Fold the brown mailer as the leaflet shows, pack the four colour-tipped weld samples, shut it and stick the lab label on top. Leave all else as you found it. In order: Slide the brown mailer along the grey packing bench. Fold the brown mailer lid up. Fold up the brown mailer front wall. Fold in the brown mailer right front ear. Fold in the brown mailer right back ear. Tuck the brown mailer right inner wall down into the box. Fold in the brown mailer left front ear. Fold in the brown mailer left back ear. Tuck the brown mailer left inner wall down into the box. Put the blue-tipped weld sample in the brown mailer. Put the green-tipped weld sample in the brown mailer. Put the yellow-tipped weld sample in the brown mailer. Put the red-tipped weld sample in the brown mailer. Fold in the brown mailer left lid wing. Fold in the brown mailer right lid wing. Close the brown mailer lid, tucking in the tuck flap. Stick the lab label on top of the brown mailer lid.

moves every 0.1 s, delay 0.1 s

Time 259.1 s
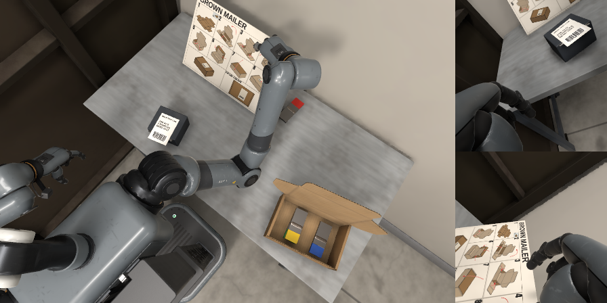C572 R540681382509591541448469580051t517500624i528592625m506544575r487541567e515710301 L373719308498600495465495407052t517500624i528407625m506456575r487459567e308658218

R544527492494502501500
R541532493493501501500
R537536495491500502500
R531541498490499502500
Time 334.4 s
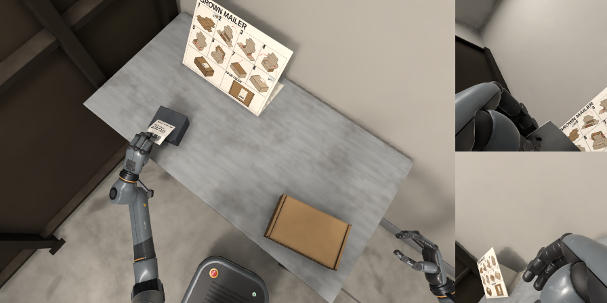C572 R630709244412510546545493589032t517521624i526570625m506570625r485571621e608704129 L435722335541526587489596476000t517457622i524446624m506445624r487449620e437736207

Rt500504500i499494500m500495500r500496500 L515466494495503500500e477495487
Rt500504500i499494500m500495500r500496500 L535472498489506501500e463490487
Rt500504500i499494500m500495500r500496500 L545476497488507502500
R500500501500499499500t500505500i499494500m500495500r500496500 L547478495489506501500
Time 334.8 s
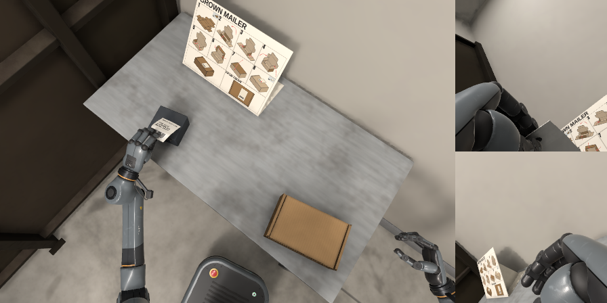C572 R630709244412510546545493589020t517526624i525562625m506563625r486566621e608704129 L447710333546538580485592465000t517457622i524446624m506445624r487449620e424732203

R498501506500496493500t500505500i499494500m500495500r500496500 L548480492490505501500
R496502511500492487500t500505500i499494500m500495500r500496500 L548481490492504502500
R496502513500490485500t500505500i499493500m500494500r500496500 L547483488493503502500
R496502514500490484500t500505500m500494500r500496500 L547484487494503501500
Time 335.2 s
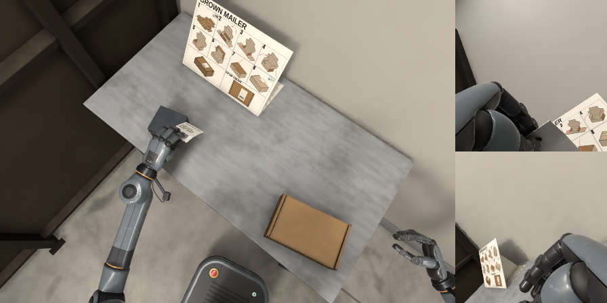C572 R629710247410524537534487593008t517532624i524555626m506557625r486561621e611703136 L468702328550550571480586454000t517457622i524446624m506445624r487449620e406721206

R495502514500490484500t500505500m500494500r500496500 L548484485495503501500
R495503514500491484500t500505500i500498499r500496500 L548484484496502501500
R496503514500491484500t500505500r500496500 L548486483496501501500e475451541
R496503514500490484500t500505500r500496500 L548488482496500501500e487457544
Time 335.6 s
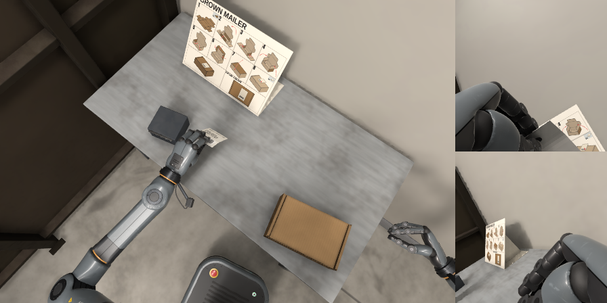C572 R627712253414545524517481597000t517537624i524551625m506551625r487556621e615700145 L489696321551555566478582448000t517457622i524446624m506445624r487449620e392702220

R496503514500490483500t500502499r500495500 L548488482497499501500e500469544
R495503514500491484500t501511496i499494497m500497498 L547489482498499502500e511483542
R495502514500491484500t503523490i499486494m500493496r500498500 L546490480498499502500e520496540
R494502514500490484500t504527487i499484492m500492495 L546492480498498502500e529508539
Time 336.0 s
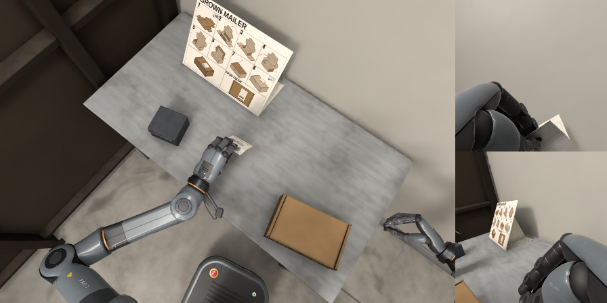C572 R625714259425565511498480598000t516542623i524551624m506550624r487551621e618696154 L510692312548559564477580444000t517457622i524446624m506445624r487449620e396694239

R494502513500490484500t503518492i499488495m500495497 L547493480498497502500e539518537
R494503513500490484500t502508496i499493497m500498499 L549494480499497502500e548524534
R494503513501490484500t501500499i500498499m500501500 L549496480499497502500t503487495i499511496e554526530
R494502512501491484500t500498500i500499500m500501501 L549497480500496501500e559524525
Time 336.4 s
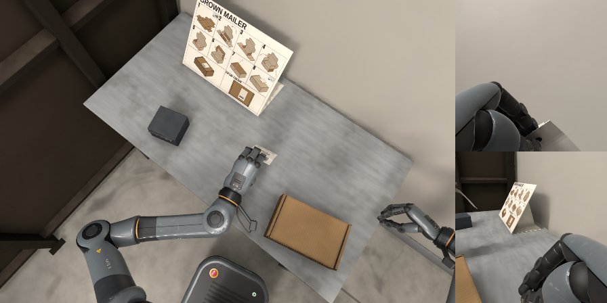C572 R623716264442581501478483596000t516542622i524551624m506550624r487551621e619692163 L530690303543562566477578442000t517457622i524446624m506445624r487449620e416703253

R494502512500491484500 L549500479502496501500e561521518
R493502512500490484500 L548503479503496501500e560517512
R492503512500490484500 L548508480505496500500e557514506
R493503513500490484500 L547512481507497499500e553511501
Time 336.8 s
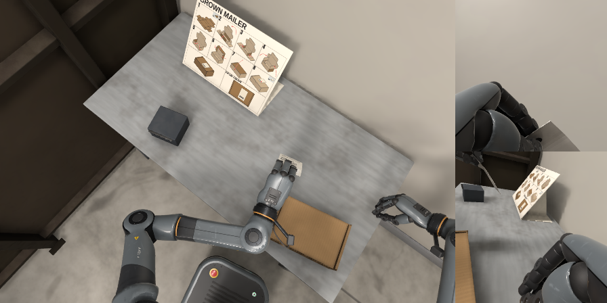C572 R621718269463593493461491592000t516540622i524551625m506551625r487551621e619689170 L551691295538559571480581444000t517457622i524446624m506445624r487449620e443711259

R493503513500490484500m500499499 L546516480509498499500e546508498
R492504513501490484500t501502499 L545519480511499498500e542506496
R492504513501491484500 L543522480513501497500e537504494
R492504514500491484500t501502500 L542525480514502496500e534502493
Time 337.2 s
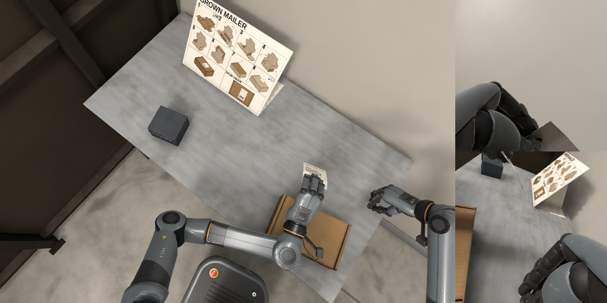C572 R619720275487599490447502585000t516540622i524551625m506550624r487551621e619687176 L570699286538545581484589458000t517457622i524446624m506445624r487449620e462714257

R492505515500490484500 L541526479515503495500e534500492
R493506514500490485500i500498499 L537524480515504496500e532499491
R496503509500494491500 L523515487510504498500
L508511496
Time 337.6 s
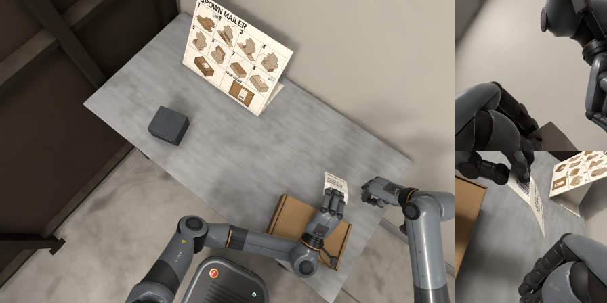C572 R617721281509599489438514578000t516540623i524551625m506550624r487551621e617685183 L583704278543527586489596475000t517457622i524446624m506445624r487449620e474714254

R503502499500501502500t501503500i500498499 L503501502500500500500
R502502499
R502501500
hold
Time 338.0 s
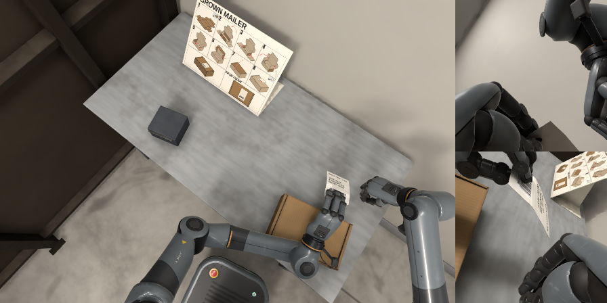C572 R617721280507599489439513578000t516541623i524552625m506550624r487551621e617685182 L584704278543526586490596476000t517457622i524446624m506445624r487449620e474714254

hold
L501498500500500500500
L501495499
L500494499
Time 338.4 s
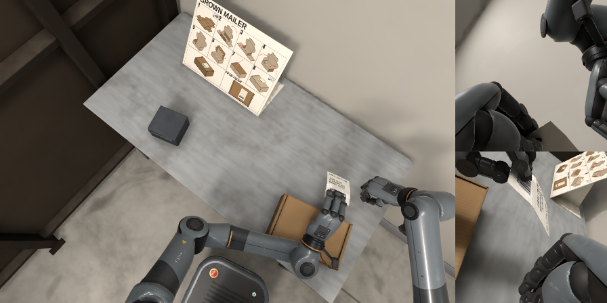C572 R617721280507599489439513578000t516541623i524552625m506550624r487551621e617685182 L584703278543526586490597476000t517457622i524446624m506445624r487449620e474714254

L499494499
hold
R498499500 L498499500
L499500501
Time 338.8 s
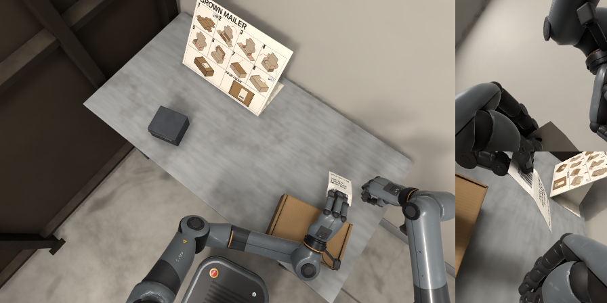C572 R617721280507599489439513578000t516541623i524552625m506550624r487551621e617685182 L584701278543526586490596476000t517457622i524446624m506445624r487449620e474713254

hold
B497500500
Rt500502499 L500500499 B486500500
R499499499 B470500500
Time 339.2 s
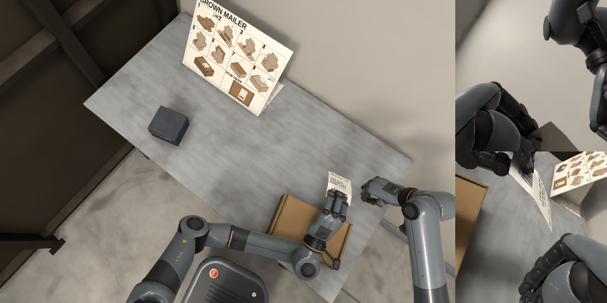C572 R617722279507599489439513578000t516541623i524552625m506550624r487551621e616685180 L584702277543527586490596475000t517457622i524446624m506445624r487449620e473713252

B456500501
Rt501502499 B448500502
B446500502
B450500501
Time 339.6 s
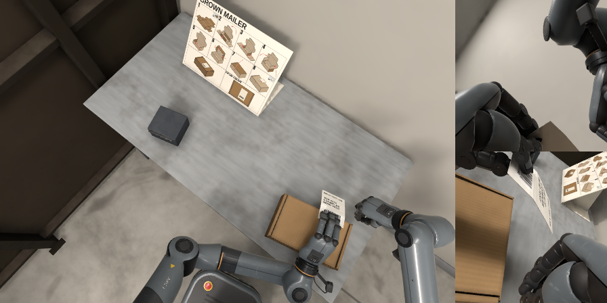C572 R607721259507599489439513578000t516540623i524552625m506550624r487551621e607685161 L573701256543526586490597476000t517457622i524446624m506445624r487449620e464713233

Lt503488495i499511495m500504498 B461500501
R502503504499500500500 B475500501
hold
hold
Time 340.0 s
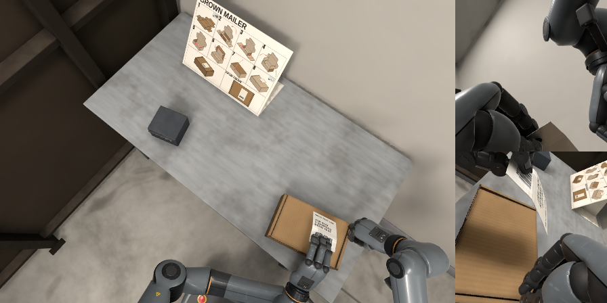C572 R601721249507599489439513578000t516540623i524552625m506550624r487551621e601685152 L568701246543526586490597476000t517458622i524447624m506445624r487449620e458713223

hold
hold
hold
R499499498
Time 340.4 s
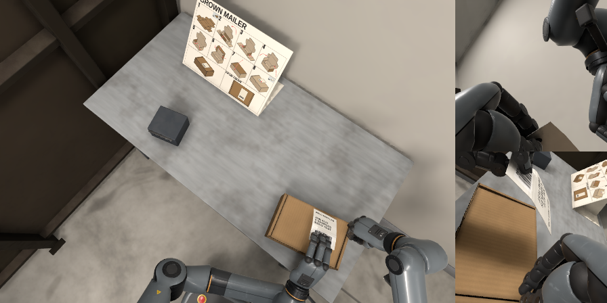C572 R601721250507599489439513578000t516540623i524552625m506550624r487551621e601685152 L568701247543526586490596476000t517458622i524447624m506445624r487449620e458713223

hold
hold
hold
hold
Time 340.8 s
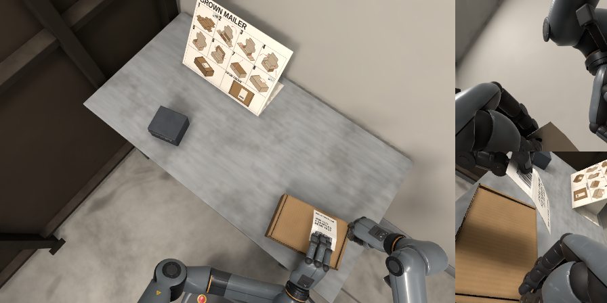C572 R602722250507599489439513578000t516540623i524552625m506550624r487551621e601685152 L568702247543526586490596476000t517458622i524447624m506445624r487449620e458713223

L502513500
L504527500
L505533500501500501500
L506532501
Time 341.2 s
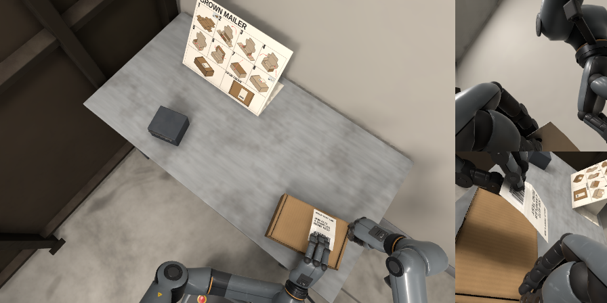C572 R602722249507599489439513578000t516540623i524552625m506550624r487551621e601685152 L570711247543526587490597476000t517458622i524447624m506445624r487449620e460715220

L505531500500501501500
R498500501 L503528499499501501500
R488502506 L501522499498500502500
R478504512 L500516498496500502500
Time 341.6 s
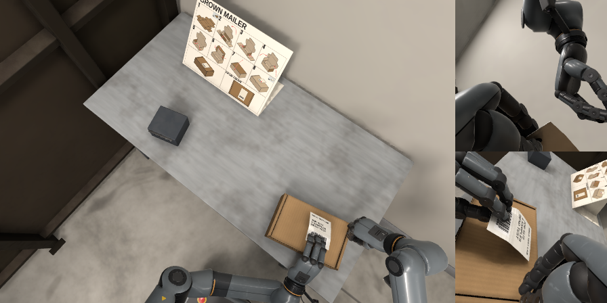C572 R600722250507599489439513578000t516540623i524552625m506550624r487551621e601686153 L571723247543527586488596475000t517458622i524447624m506445624r487449620e461717217

R473505515500499499500 L498512497494500503500
R473505516 L497511497493500503500e496502499
R473505516 L498510497493500503500
R474506515501500499500 L499509497494500503500
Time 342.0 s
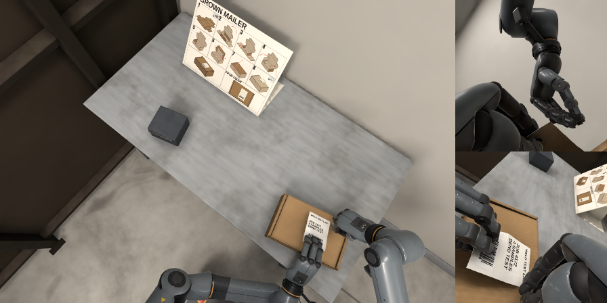C572 R588724258508599488438514577000t516540623i524552625m506550624r487551621e597687159 L570728245541537583484593467000t517458622i524447624m506445624r487449620e460719216

R478506513 L499506497496500502500
R482507510
R489508506 L500500500
R496510502
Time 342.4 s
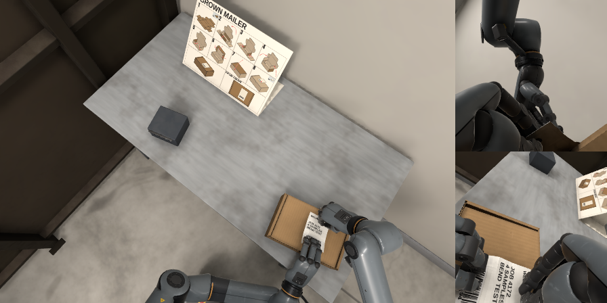C572 R581727262509599489439514578000t516540623i524552625m506550624r487551621e594689163 L570730245541541582482591463000t517458622i524447624m506445624r487449620e459719215

R499510500
R500510499
R500510500
R500509500
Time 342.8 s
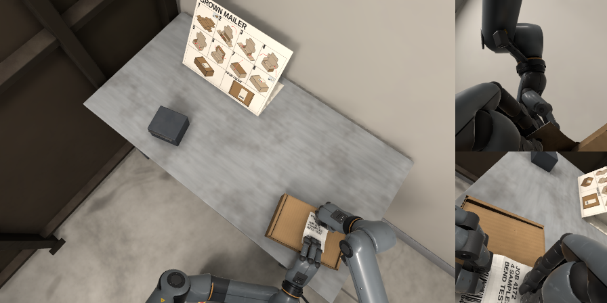C572 R581732262509599489438514578000t516540623i524552625m506550624r487551621e593691162 L570730245541541582482591464000t517458622i524447624m506445624r487449620e460719215

R500506500
R500503499
hold
hold
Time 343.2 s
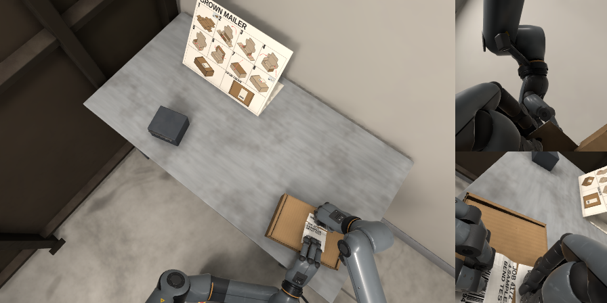C572 R580733262509599490438514578000t516540623i524551624m506550624r487551621e593691162 L570730245541541582482591463000t517458622i524446624m506445624r487449620e460719215

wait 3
R501503499i500499500
hold
R501504499
hold
hold
Rt500502499 Lt501494498i500506497m500502499
Lt499500500i500501500m500501500
Lt500501500i500499500m500499500r500499500
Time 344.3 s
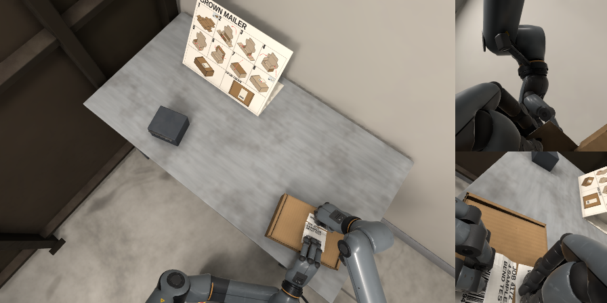C572 R580733262509599490438513578000t516539623i524550624m506550624r487551621e593691162 L570730245541541582482591464000t517458623i524446624m506445624r487449620e460719215

Lt500502500i500498500m500498500r500498500
Lt500502500i500498500m500497500r500497500
Lt500503500i500497500m500497500r500496500
Lt500511500i501491500m500491500r499491500
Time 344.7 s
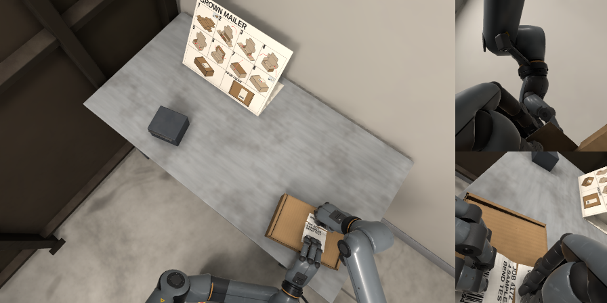C572 R580733262509599490438513578000t516539623i524550624m506550624r487551621e593691162 L570730245541541582482591464002t517461623i524443624m506442624r487446620e460719215

Lt500514500i501491500r499490500
Lt500514500i501493500r499490501
Lt500510500
Lt500506500
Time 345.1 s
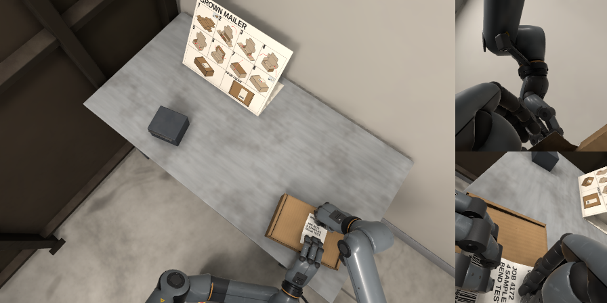C572 R580733262509599490438513578000t516539623i524550624m506550624r487551621e593691162 L570730245541541582482591464026t517476623i525434624m506434624r486435621e460719215

Lt500503501
Lt500501501
Lt500500501
Lt500499501
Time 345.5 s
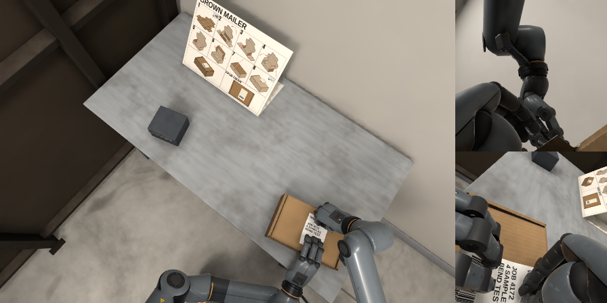C572 R580733262509599490438513578000t516539623i524550624m506550624r487551621e593691162 L570730245541541582482591464027t517478624i525434624m506434624r486434621e460719215

Lt500498500
Lt500497500
Lt500496500
L500500499
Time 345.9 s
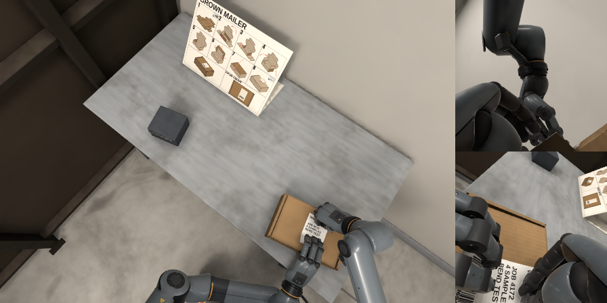C572 R580733262509599490438513578000t516539623i524550624m506550624r487551621e593691162 L570730245541541582482591464025t517476624i525434624m506434624r486434621e460719215

L498499495t500497500
Ri500501500 L496499490t500497499
Ri500501500 L494497487t500495499
Rt501502499 L493495483499501500500t499495498
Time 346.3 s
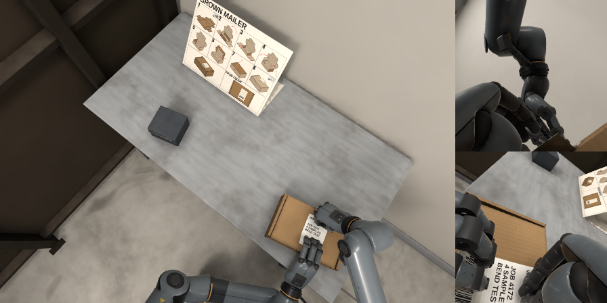C572 R580733262509599489438514578000t516539623i524549623m506550624r487551621e593691162 L569730243540541582482591463026t517476625i525434624m506434624r486434621e458720215

L490491477496500502500t499494498
L488487471493500504500
L486481467490500505500t500494498
Ri500503501 L485477466488500505500t500495499e493508491
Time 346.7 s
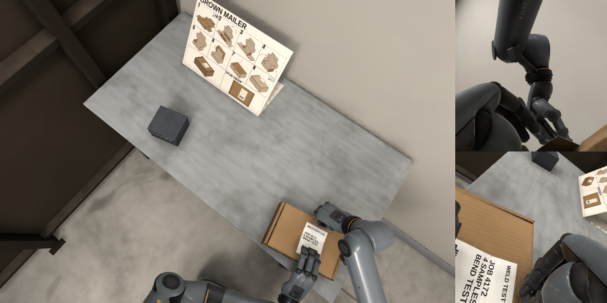C572 R580733262509599489438514578000t516538622i524549623m506550624r487551621e593691162 L564725232539550577477587455021t517471623i525434624m506434624r486434621e454724212

L485476471487500506500e497506491
L487478475488500506500t500499500e501506490
L492486485t500501500
L498495495498499501500t500502500
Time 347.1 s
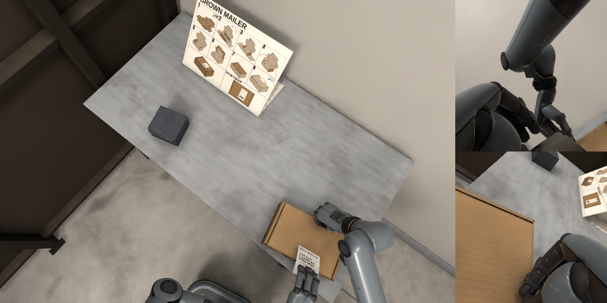C572 R581733262509599490439514578000t516538622i524549623m506550624r487551621e593691162 L558717221535564569471577443019t516469623i525434624m506434624r486434621e454726208

Lt500503501
L501501501500500500500
Lt501502501
L500500500t501502500
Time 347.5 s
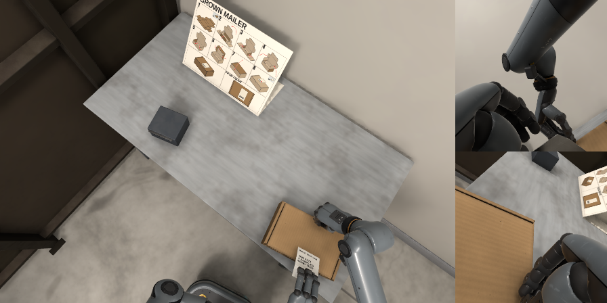C572 R580733262509599490438514578000t516538622i524549623m506550624r487551621e593691162 L558717221534564569471577443022t517472624i525434624m506434624r486434621e454726208

L500500500
Lt500501500
Rt500502499
R500503499 Li500501500m500502500r500503500
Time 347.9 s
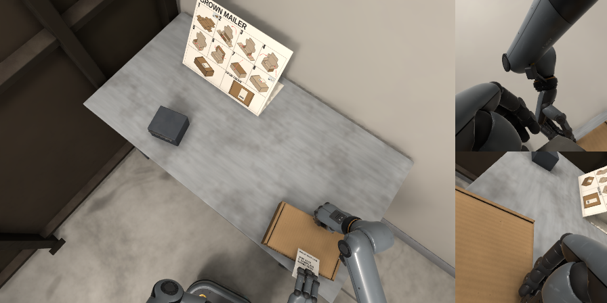C572 R580733262509599490438514578000t516538622i524549623m506550624r487551621e593691162 L558717221534564569471577443023t517474623i525434624m506434624r486434621e454726208

R500498499 Li500503500m500504500r500505500
R501492499 L500499501
R503487497t501502500 L501495502501500499500i500503500m500504500r500505500
R506486494 L502491504503500499500i500503500m500504500r500505500
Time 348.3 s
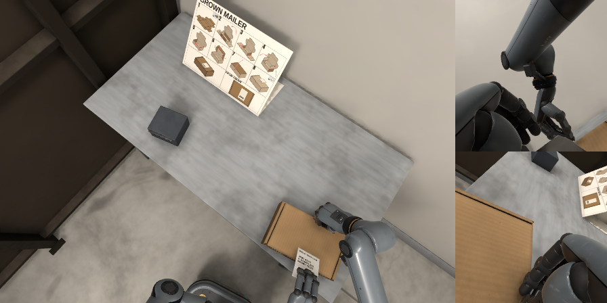C572 R581730262509599489439514578000t515539622i524551624m506550624r487551621e594690162 L558716221535564569472577443020t517474624i525437624m506438624r486439621e454726208

R511487489500501500500 L503490507505500498500i500503500m500504500r500505500
R516489486499502500500t500502500 L505492510506501497500i500504500m500504500r500505500
R519489484i500499500 L507496514509501495500i500504500m500504500r500505500
R518490485499501500500 L509500519512501494500i500504500m500504500r500505500
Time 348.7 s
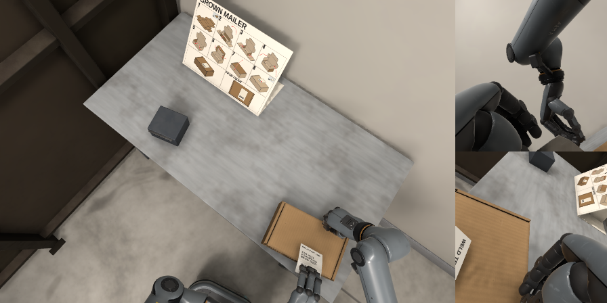C572 R587725256509599489440514579000t516539623i524551624m506550624r487551621e598689157 L561712226538555574475583451015t517474624i525442624m506443624r487446621e455724212

R511493490t500502500 L510503522514501493500i500504500m500504500
L510504524514501493500i500504500m500504500
Rt501503499 L511504525515502493500i500504500
Ri500498499 L510503523514502493500t500496500i500500499m500499500r500502500
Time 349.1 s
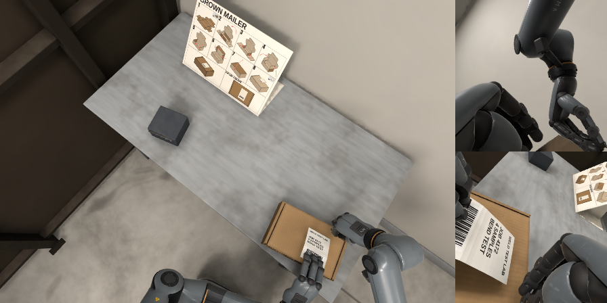C572 R590723253509599488440515579000t516540623i524551625m506550624r487551621e599688154 L566713236544534583484594470010t517474624i524446625m506448624r487449621e455720217

L506502514508501496500t500491498i500502498m500500499
Lt501485496i500505497m500502498
Rt500503500 Lt501483494i499507497m500504498
Ri500498500 L500500499500500500500t501488496
